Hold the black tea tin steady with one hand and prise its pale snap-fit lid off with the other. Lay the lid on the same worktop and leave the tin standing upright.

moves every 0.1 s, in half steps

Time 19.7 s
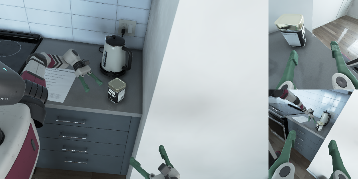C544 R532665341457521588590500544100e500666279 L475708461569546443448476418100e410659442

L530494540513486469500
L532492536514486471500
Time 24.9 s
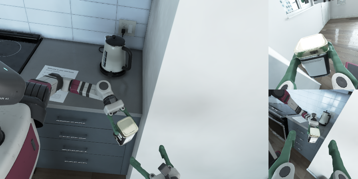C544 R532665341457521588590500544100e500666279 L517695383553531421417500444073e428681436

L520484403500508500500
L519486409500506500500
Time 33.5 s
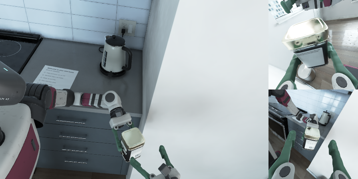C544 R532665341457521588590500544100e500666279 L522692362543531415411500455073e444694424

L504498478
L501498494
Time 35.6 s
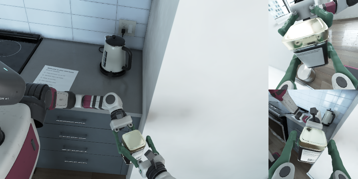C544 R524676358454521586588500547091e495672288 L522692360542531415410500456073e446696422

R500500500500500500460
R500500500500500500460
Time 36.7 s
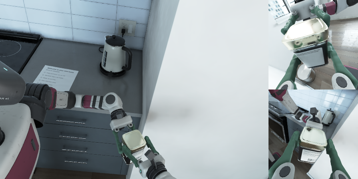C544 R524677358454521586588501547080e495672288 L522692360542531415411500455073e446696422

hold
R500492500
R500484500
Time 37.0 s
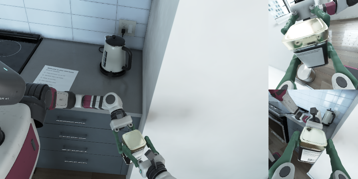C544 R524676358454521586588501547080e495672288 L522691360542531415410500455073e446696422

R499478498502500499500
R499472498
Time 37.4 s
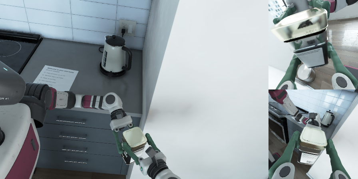C544 R524671358454521586588500547080e495671288 L522692360542531415410500456073e446696422

R500462500
R500468500
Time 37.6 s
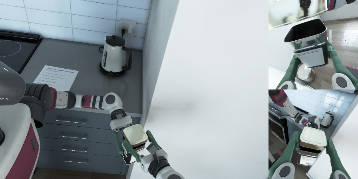C544 R524666358454521586588500547080e496669288 L522692360542531415410500456073e446696422

R499480498
hold
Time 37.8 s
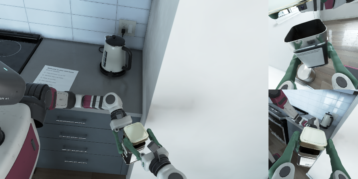C544 R524664358454521586588500547080e497668288 L522692360542531415410500456073e446696422

hold
hold
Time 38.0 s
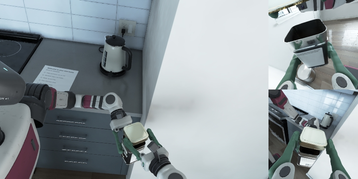C544 R524664357454521586588500547080e497668288 L522692360542531415410500456073e446696422

L495502518
R498500501 L490504541
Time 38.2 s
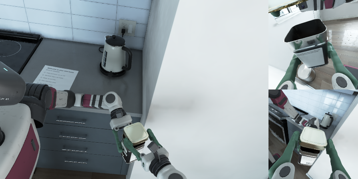C544 R524664357454521586588500547080e497668288 L522692363542531415410500456073e445695423

L485504566500496500500
L482504586499494498500
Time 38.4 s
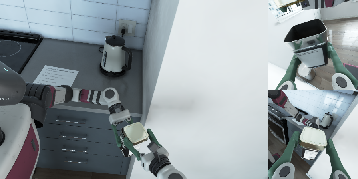C544 R524664358454521586588500547080e497668288 L520693371543531416411500454073e441691428

L479506600499492498500
L478508605500490500500
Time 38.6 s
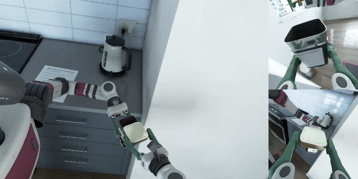C544 R524664358454521586588500547080e497668288 L518693383546531417412500452073e435685434

L478508605500488500500
L481508606500484500500
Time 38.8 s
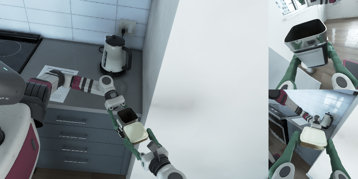C544 R524664358454521586588500547080e497668288 L516694391549531418414500449073e429678438

L481510606500482500500
L480510607500482500500
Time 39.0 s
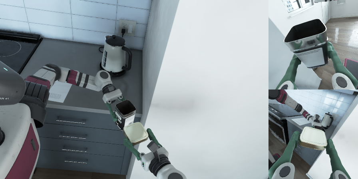C544 R524664358454521586588500547080e497668288 L514695403554531422418500443073e425671441

L480512607499482498500
L480514607499480498500
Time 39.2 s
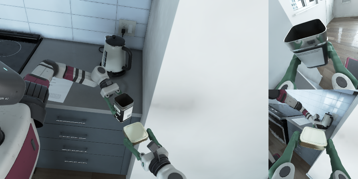C544 R524664358454521586588500547080e497668288 L511697418561531427423500436073e422667442

L480516607500476500500
L480518607500474500500
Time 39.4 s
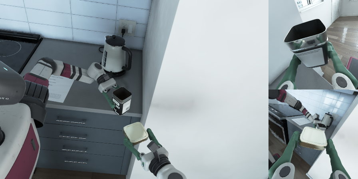C544 R524664358454521586588500547080e497668288 L509699430567531433429500430073e419664443

L480522607500474500500
L480526604500472500500
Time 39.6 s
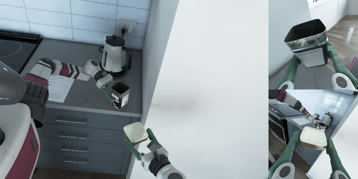C544 R524664358454521586588500547080e497668288 L507701442573531439436500423073e419665442

L483534597500472500500
L485542586500472500500
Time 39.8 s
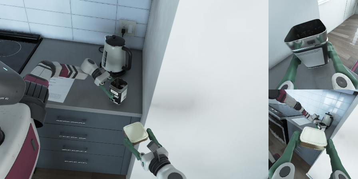C544 R524664358454521586588500547080e497668288 L505705452579531447445500417073e419668441

L489542561500478500500
L492538537500486500500
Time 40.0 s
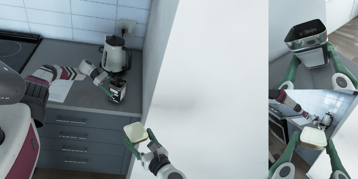C544 R524664358454521586588500547080e497668288 L504709458583531453451500413073e421672440

L497534519500492500500
L500528507501496502527
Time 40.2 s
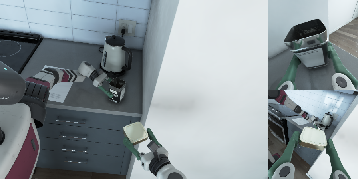C544 R524664358454521586588500547080e497668288 L503713460584530455453500412073e423676439

L500516500
hold
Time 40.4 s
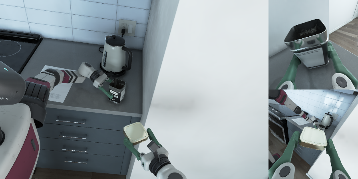C544 R524664358454521586588500547080e497668288 L503714460584531455453500412073e424677438

hold
R500500500
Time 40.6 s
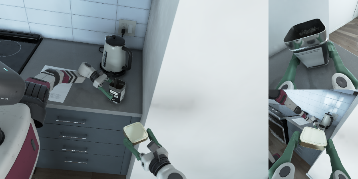C544 R524664358454521586588500547080e497668288 L503714460584531455453500412084e424677438

hold
hold
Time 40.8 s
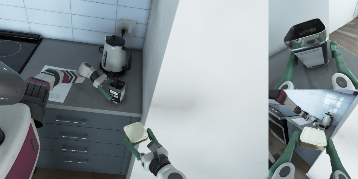C544 R524664358454521586588500547080e497668288 L503714460584531455453500412100e424677438

hold
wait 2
L486498508
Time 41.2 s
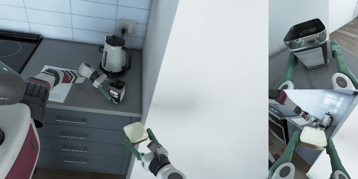C544 R524664358454521586588500547080e497668288 L503714460584531455453500412100e424677438

L468494517
L450486526
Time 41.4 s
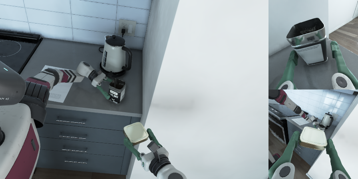C544 R524664358454521586588500547080e497668288 L500714462584531456453500412100e423676438

L435478529497500500500
L420466522498506501500
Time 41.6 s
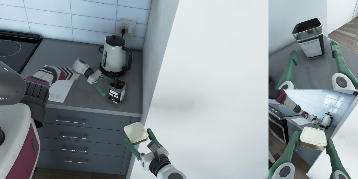C544 R524664358454521586588500547080e497668288 L493711465584531455453500412100e420674439

L415458503497512502500
L419462471492520503500
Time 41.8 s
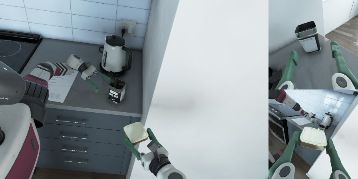C544 R524664358454521586588500547080e497668288 L486708466582532453451499413100e415669440

L429472440486526505500
L450478421483530507500
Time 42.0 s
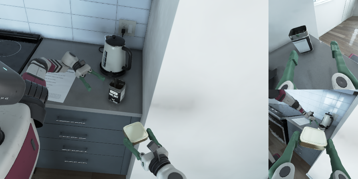C544 R524664358453521586588500548080e497668289 L475704460576531443442494419100e410664441

L470482411481532508500
L489484408480532509500
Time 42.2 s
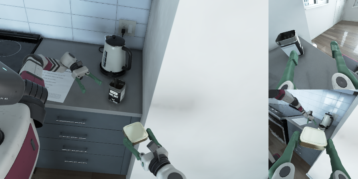C544 R524664358454521586588500547080e497668288 L472702451568529433434486427100e406659441

L506484403482532510500
L522482402485532510500
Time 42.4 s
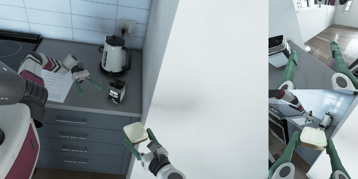C544 R524664358454521586588500547080e497668288 L472701443561527426428481433100e406656442

L535480403488530511500
L545476407495530511500
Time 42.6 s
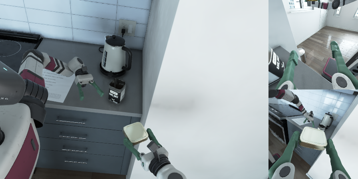C544 R524664358454521586588500547080e497668288 L476698430549525416421473446100e408654443

L553474412500528510500
L559470420506524508500
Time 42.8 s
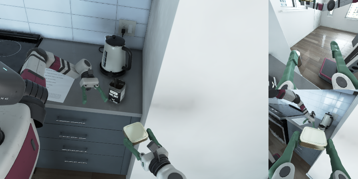C544 R524664358454521586588500547080e497668288 L481695421539526411416470455100e412653444

L563464427510522508500
L565456433516520506500
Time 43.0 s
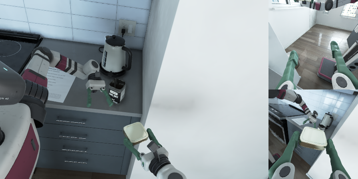C544 R524664358454521586588500547080e497668288 L488692413530530410414469461100e418652445

L569450437519516503500
L568444443521512502500
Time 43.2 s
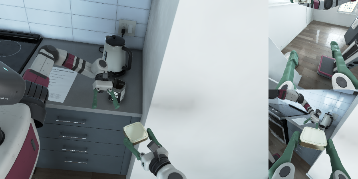C544 R524664358454521586588500547080e497668288 L495686406523537410412470465100e424650446

L565436450523508501500
L557428453526504502500
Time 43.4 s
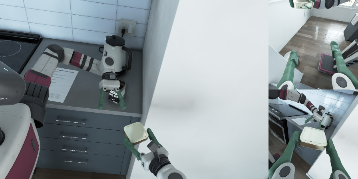C544 R524664358454521586588500547080e497668288 L502680400519545413411472466100e431648447

L550424453526502502500
L541420450526500499500
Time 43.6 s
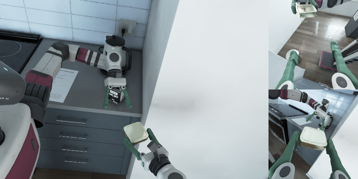C544 R524664358454521586588500547080e497668288 L506674397518552416410473464100e437645447

L533420450525498497500
L525424446525496494500
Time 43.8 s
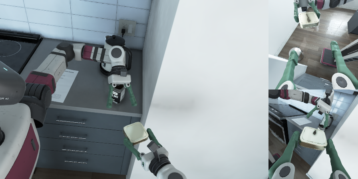C544 R524664358454521586588500547080e497668288 L510663390518562424410479461100e444645446

L522428441526494492500
L521432439521494488500
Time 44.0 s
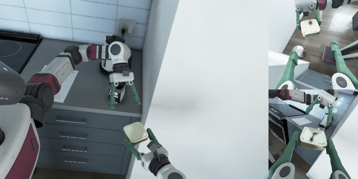C544 R524664358454521586588500547080e497668288 L512655384522569431411486457100e454647444

L520438437517494486500
L515452448512494486500
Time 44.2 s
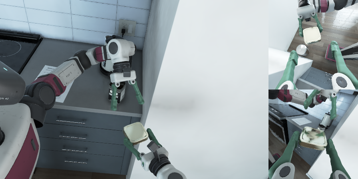C544 R524664358454521586588500547080e497668288 L515649377527572436411493455100e465648440

L510464462508494487500
L503480481
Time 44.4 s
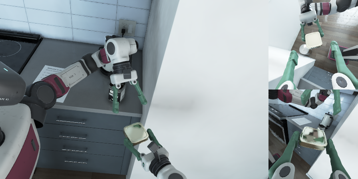C544 R524664357454521586588500547080e497668288 L516645373531573439412498453100e472648436

hold
hold
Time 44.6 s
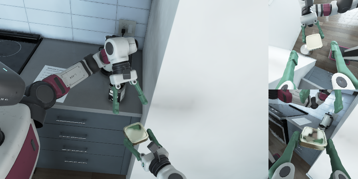C544 R524664357454521586588500547080e497668288 L516644371533573440412500452100e473648436

hold
L505518489
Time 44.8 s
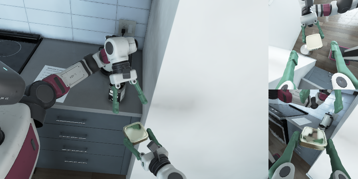C544 R524664358454521586588500547080e497668288 L516644372533573440412500452100e473648436

L510538479
L515552472500502500500
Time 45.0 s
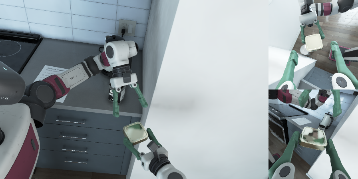C544 R524664358454521586588500547080e497668289 L517648370533573440412500452100e474651434

L515556472
L513548476
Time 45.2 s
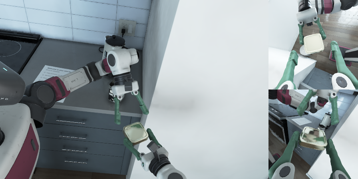C544 R524664358454521586588500547080e497668288 L519653367532573440412500453100e476657432

L509536481
L507532485
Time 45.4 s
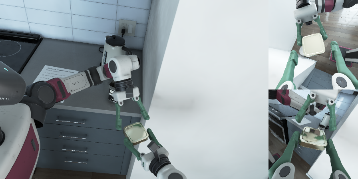C544 R524664358454521586588500547080e497668288 L520659364532573439412500453100e477661430

L505526487
L503516493
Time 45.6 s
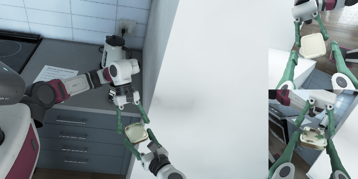C544 R524664358454521586588500547080e497668288 L521662363532573440412500453100e478664428

hold
L500500500
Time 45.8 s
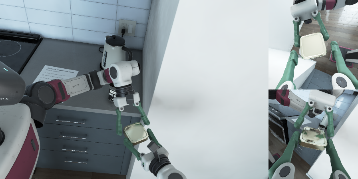C544 R524664358454521586588500547080e497668288 L521662363532573440412500453100e478665428

L499498498500500500460
L499498498500500500460
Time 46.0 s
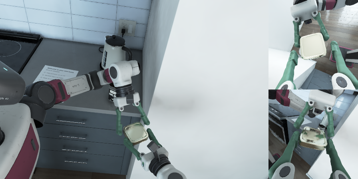C544 R524664358454521586588500547080e497668288 L521662363532573440412500453100e478665428

L500500500500500500460
hold
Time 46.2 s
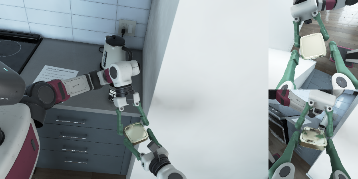C544 R524664358454521586588500547080e497668288 L521662363532573440412500453088e478665428

L498500501500500500460
L498498501500500500460
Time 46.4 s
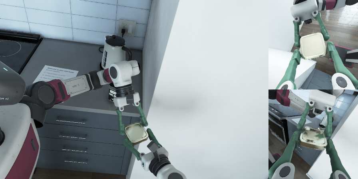C544 R524664358453521586588500548080e497668288 L521662363532573440412500453080e478665428

L499498498500500500490
L499500498500500500490
